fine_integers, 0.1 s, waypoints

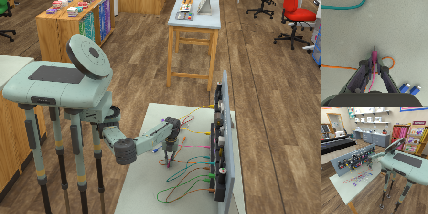R 566 -10 21, -1 -6 -100, -100 4 1, 11. Base. Camera 672 -1475 1259, -10 85 -52, 99 13 3
56622,-982,2085,21401,-22325,569,1108,0,0,0

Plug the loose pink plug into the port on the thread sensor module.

56721,-965,1960,21397,-22385,627,0,64,15,-6
